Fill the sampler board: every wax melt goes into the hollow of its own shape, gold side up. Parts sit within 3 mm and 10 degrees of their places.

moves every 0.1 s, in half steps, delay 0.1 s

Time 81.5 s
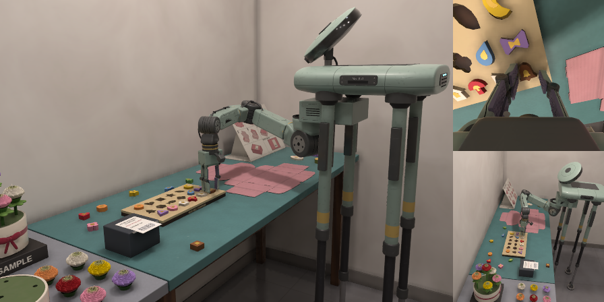C512 R483618640500600500580500560040e525555719

R509464566
R512484596500504500500
R515498620500506500500
R517500632500508500500e605518556
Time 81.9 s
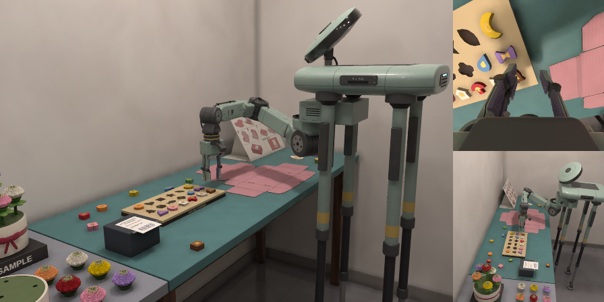C512 R484611652500600500581500559044e536553726

R519500638500508500500e609516548
R519500640500510500500e605518538
R517500640502512500500e599518530
R517500638502514498500e590516522
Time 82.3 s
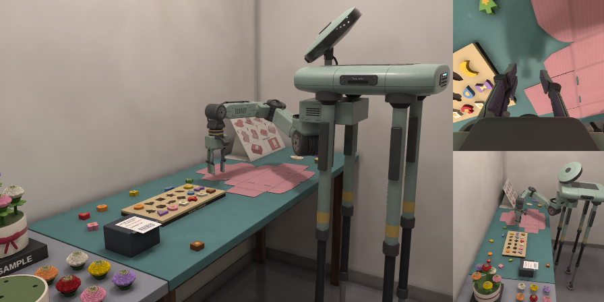C512 R488611680499600499584501554044e558558737

R517500642502514498500e582516516
R519500640502514500500e572514510
R519502642502512500500e564512505
R519500640502512500500e552510503
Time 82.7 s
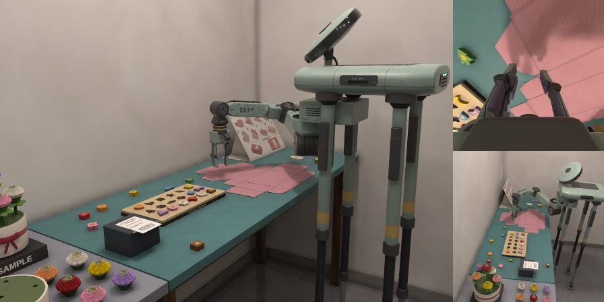C512 R491611708500600499589501546044e575562740

R517500638502510500500e538508501
R517500640502508500500e528508501
R515502630502506500500e516506500
R514500612502506500500e508502500
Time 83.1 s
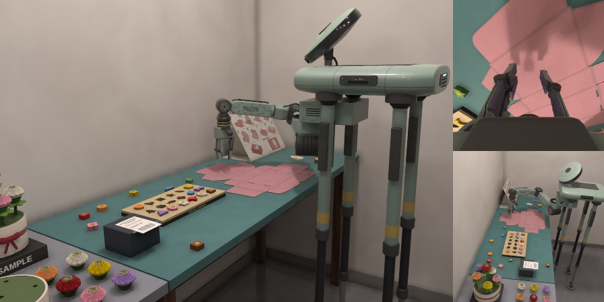C512 R495611737500600499592501540044e584564741

R510500582
R505500552
R499500524502500500500
hold
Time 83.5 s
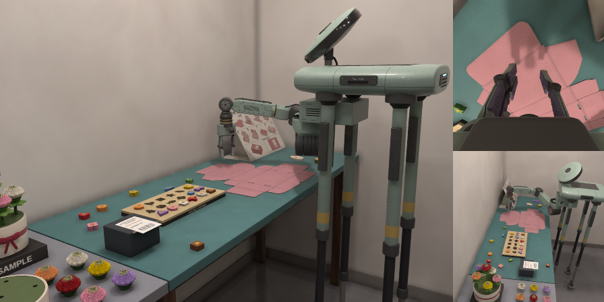C512 R497611755500600499593501537044e586565741

hold
hold
hold
hold
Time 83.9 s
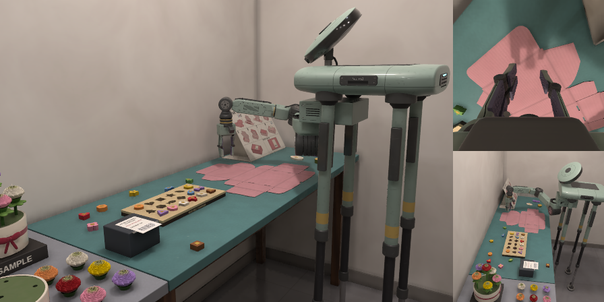C512 R497611756500600500593500537044e585565741

B499503500
B499507500
B499513500
B500519501
B500524501
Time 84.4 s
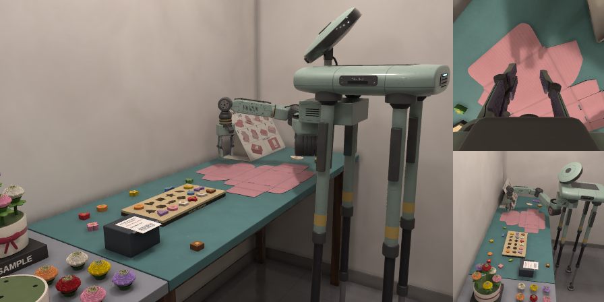C512 R496611753500600500593500537044e584565739

B500529501
B499533501
B499537501
B499540501
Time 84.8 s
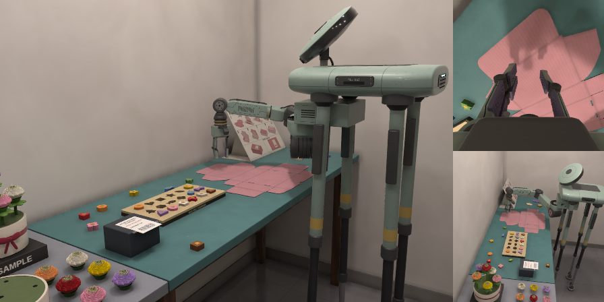C512 R489611744500600500593500537044e578565729

B499542501
B499543502
B499545502
B499546502
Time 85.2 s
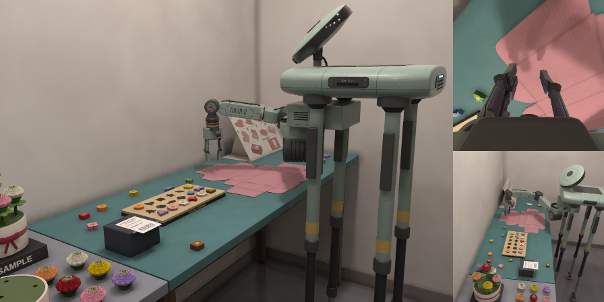C512 R480611729500600500593500538044e568565715

B498546501
B498545501
B499541501
B499539502
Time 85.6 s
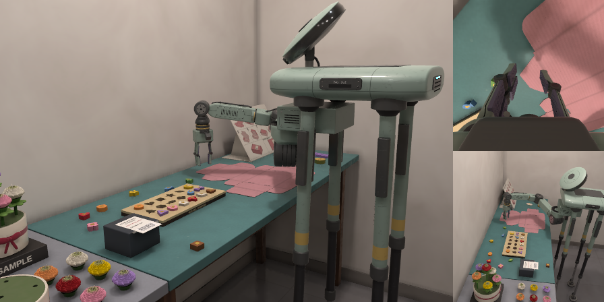C512 R469611712500600500593500538044e558565699

B499537501
B499533501
B500530501
B500524501
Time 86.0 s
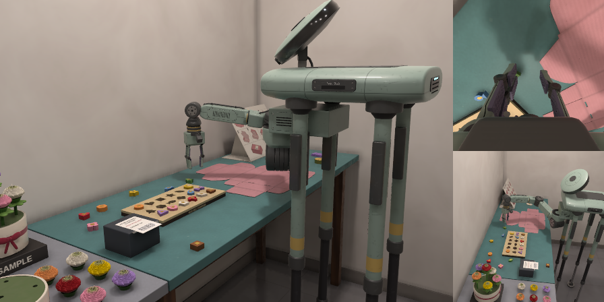C512 R461611699500600500592500538044e549565686

B499520501
B499514500
B500509500
hold
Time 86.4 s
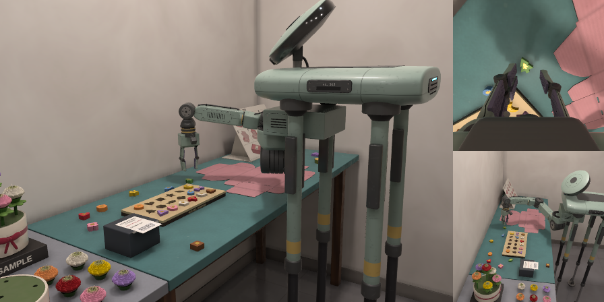C512 R456611691500600500592500539044e545565678

hold
hold
hold
hold
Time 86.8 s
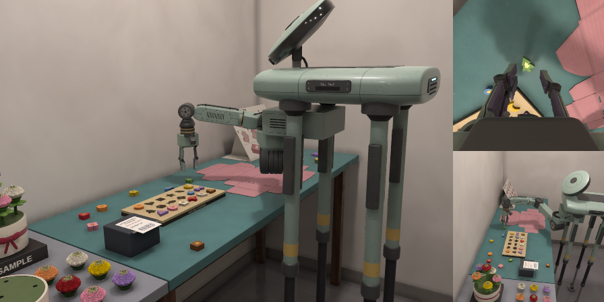C512 R456611691500600500592500538044e544565678

R500522500
R500542502
R500554502500502500500
R500552502
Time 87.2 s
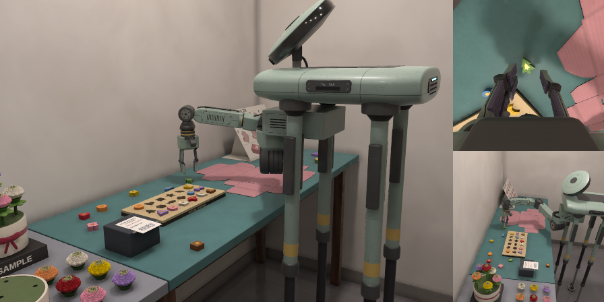C512 R456615691500600500592500538044e544567678

R500538500
R500526500500500500484
R500512500e500498500
hold
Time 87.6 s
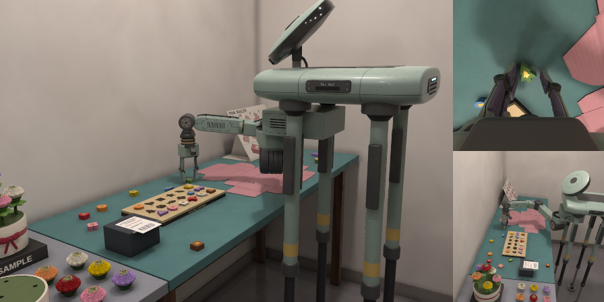C512 R456623691500600500593500538043e545572678

hold
hold
hold
R500498500
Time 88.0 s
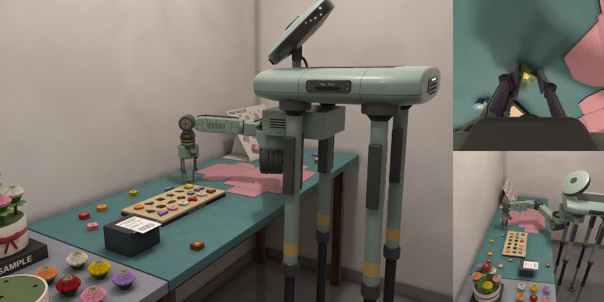C512 R456624691500600500593500538032e545571678

R500488500
R500474500
R498454494
R496438484
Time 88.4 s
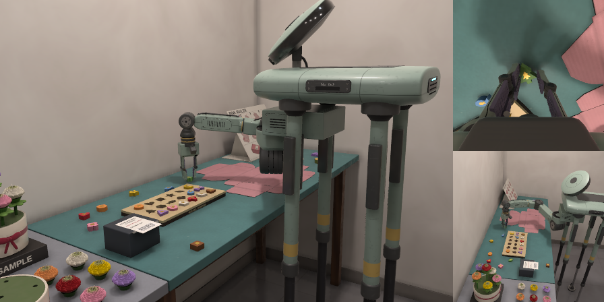C512 R456620691500600500593500538032e545570678

R491440462
R485452436500498498500e486468496
R478472406500496498500e482472496
R472488387498494500500e472484497
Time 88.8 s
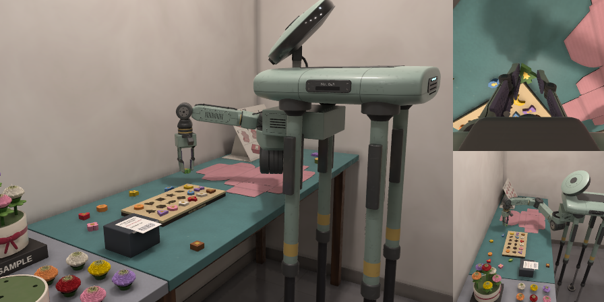C512 R454609682500600501592500538032e543564678

R469498373498494500500e460490497
R469500371498494500500e454492497
R469500369500492500500e446492495
R469500371498490500500e440490493
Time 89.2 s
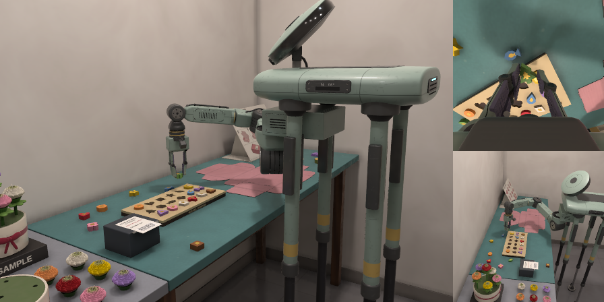C512 R448608656500600501591500542032e536561677

R469500369498490500500
R471500371498490500500
R471500373498492500500e420488478
R469500373498492500500e415486472
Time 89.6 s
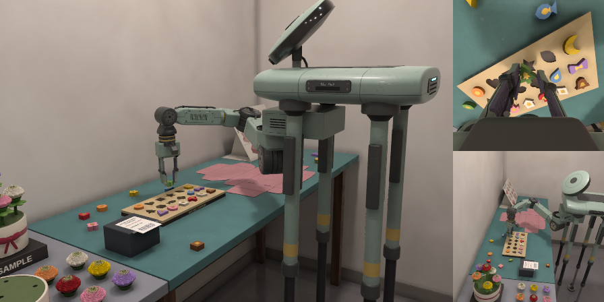C512 R442608630500600501587500549032e522559674

R469500369500492500500e407484464
R471500375500494502500e411484458
R472504385498496502500e417488456
R474510397498496500500e425492456
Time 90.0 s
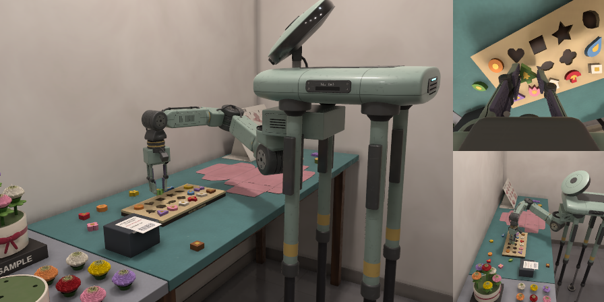C512 R436608604500600501585500553032e503555667

R482522424e441504465
R489530452e462512479
R495528476
R498522492
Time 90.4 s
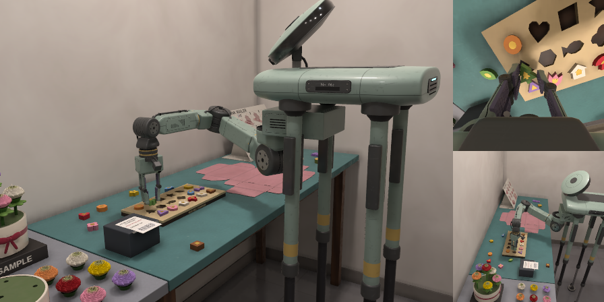C512 R433613590500600500584499554032e491555659

hold
R500504502
hold
hold
R498506500500498500500
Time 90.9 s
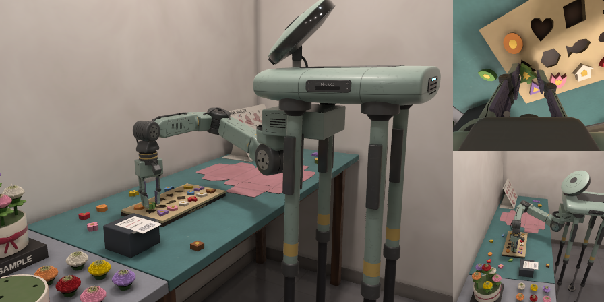C512 R432615589500600500584500554032e490557659

R498512500
R500514500
R500512500
R500512500
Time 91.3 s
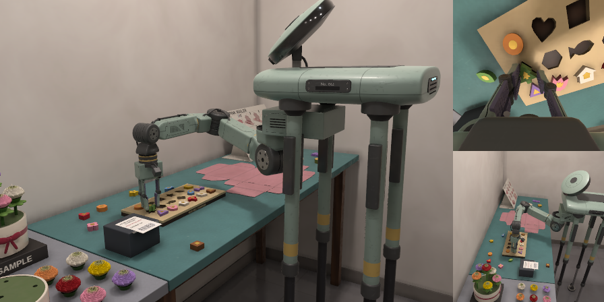C512 R432617589500600500584500555032e489558659

R500514500
R500510500
hold
hold
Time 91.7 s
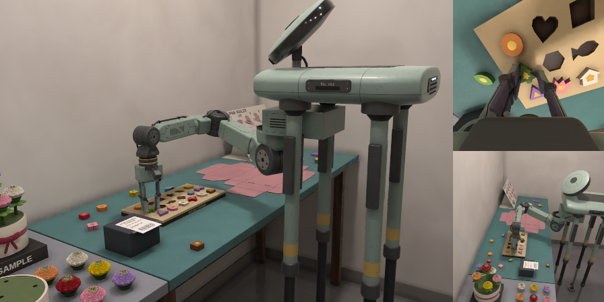C512 R432620589500600500584500554032e489559660

R502504500
R502506500500500502510
R500506500500500502505
R500502500500500500500
hold
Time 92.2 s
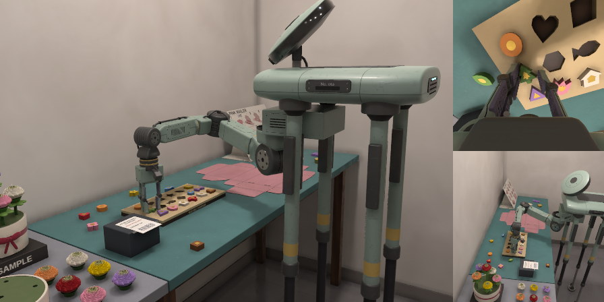C512 R432620589499600500584501554037e489560660

R500498500
R500488500
R498476500
R492462496
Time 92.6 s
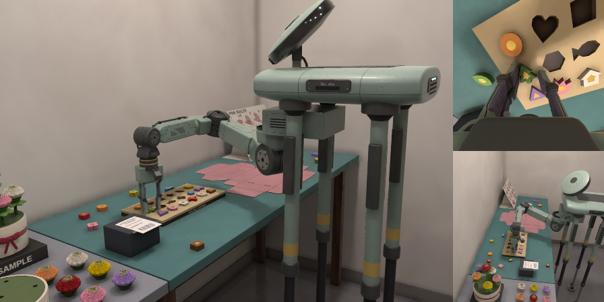C512 R432620589500600500584500554037e489559660

R480454488500502500507e488470482
R459464475
R437480465500504500500
R413494450500506500500
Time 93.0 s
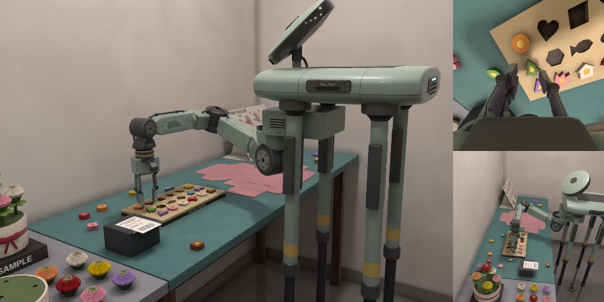C512 R428612587500600500584500554043e487555656

R397498442500508500500
R391500436500508502500e422504410
R389502438500508502500e426504402
R399506444500506502500e438508407
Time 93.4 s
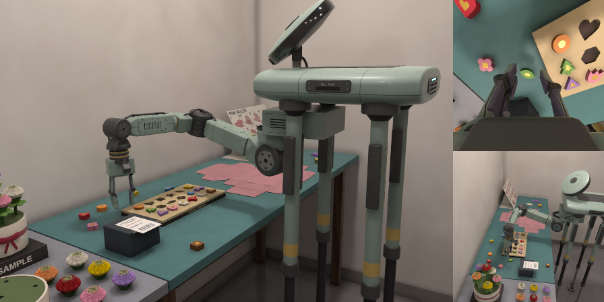C512 R409611576501600500587499549044e471556641

R413514450500506502500
R437526465
R458534477
R478532492500502504500
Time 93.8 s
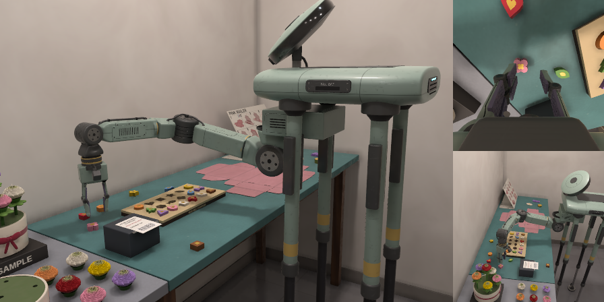C512 R391613565501600500589499546044e460559623

R492522496
R500510502
hold
R500500500
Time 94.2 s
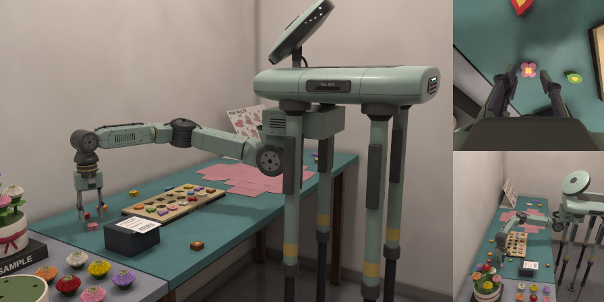C512 R388618564500600500589500545044e459562621

hold
R500502498
R500514500
R500526500
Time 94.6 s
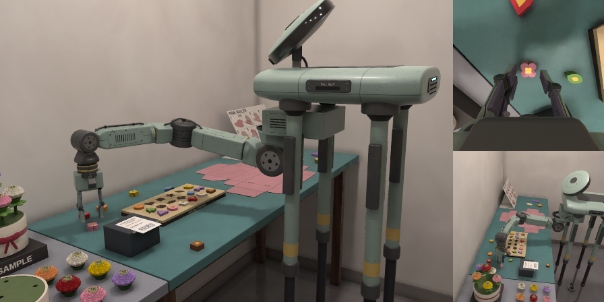C512 R388618564499600500589501545044e459562621

R500530500
R500522500500500500484
R500512502
hold
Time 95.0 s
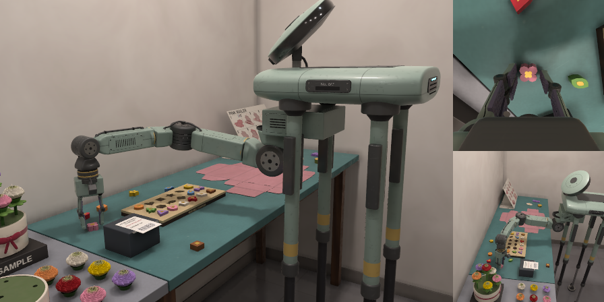C512 R388623564500600500589501545044e458565622

hold
hold
hold
hold
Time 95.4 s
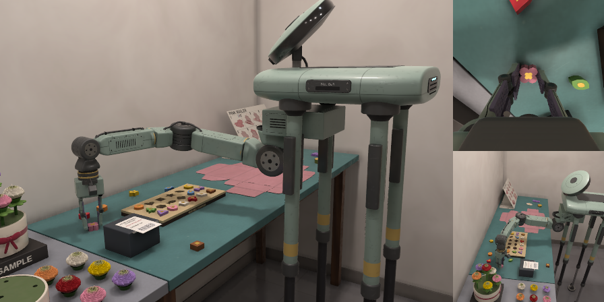C512 R388624564499600500589501545033e458565622

R500490500
R500476500e500480494
R504454502
R510436508
R529436527500502498500
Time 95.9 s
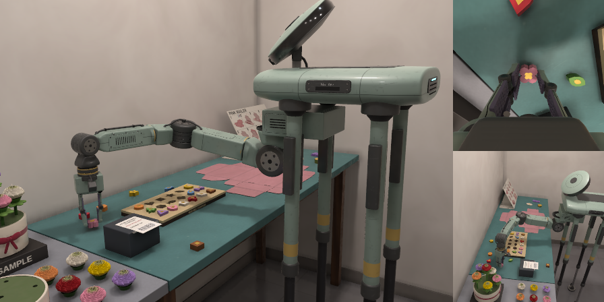C512 R389619564499600500589501545033e459562622

R547448545500504498500
R569472563500506498500e552472581
R584486576500508500500
R594498584500510498500
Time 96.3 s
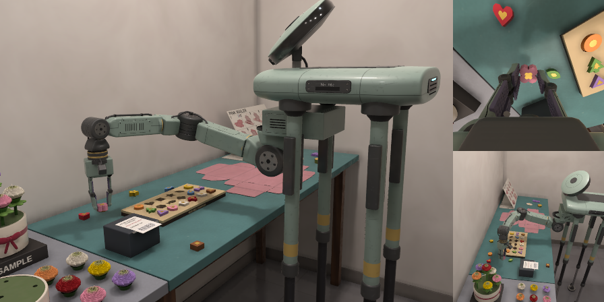C512 R397609572499600500590501543033e465556632

R598500588500512498500e586490598
R598502590500514498500e592490590
R600500590500516498500e600490584
R598502586500516496500e602498576
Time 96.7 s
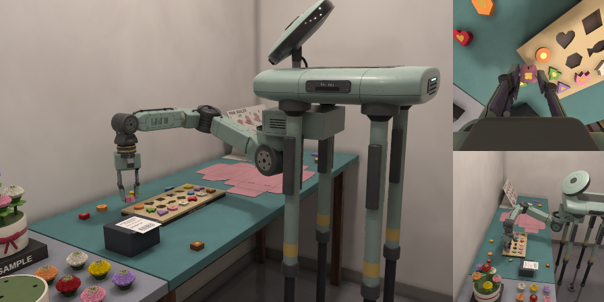C512 R417608590498600500593501536033e483553652

R598502588500516496500e609500568
R598502588500514498500e617502563
R596502586500510498500e619504553
R590504580500508498500
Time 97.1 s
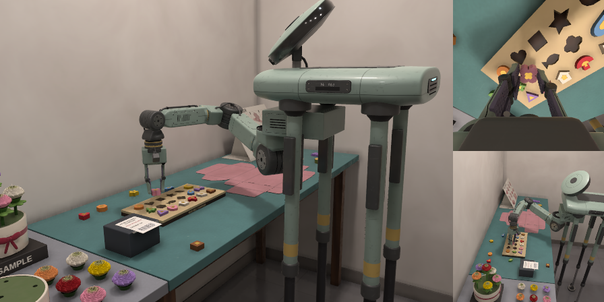C512 R436608608499600500597501526033e505553667

R579510570500508498500
R557522551
R537532535500504498500
R518530516
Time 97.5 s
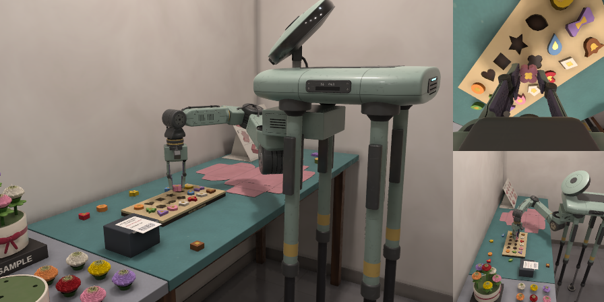C512 R452610622499600500598501521033e526556674

R506522506
hold
hold
hold
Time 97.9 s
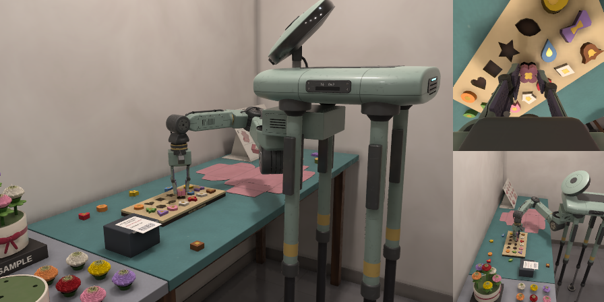C512 R454615624500600500598500520033e529559676

R500508500
R498514500
R498516500
R500514500
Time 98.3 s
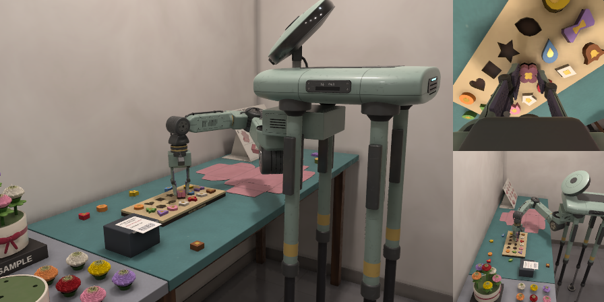C512 R454617624500600500598500520033e529559676

R500514500
R500514500
hold
hold
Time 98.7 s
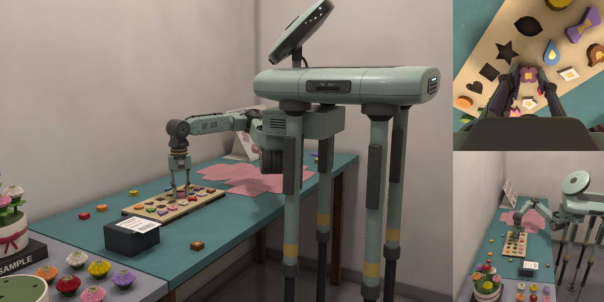C512 R454620624500600500598500520033e528561676

R500500500
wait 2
R500504500
R500506500500500500510
R500506500500500500505
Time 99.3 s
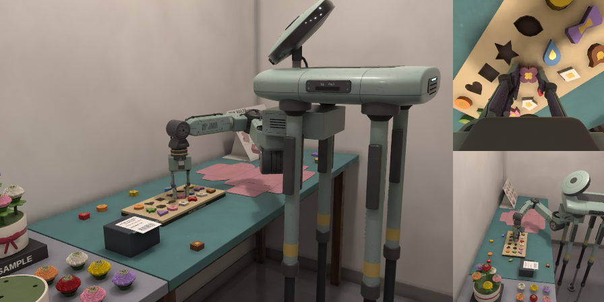C512 R454620624500600500598500520033e528561676

hold
hold
hold
hold
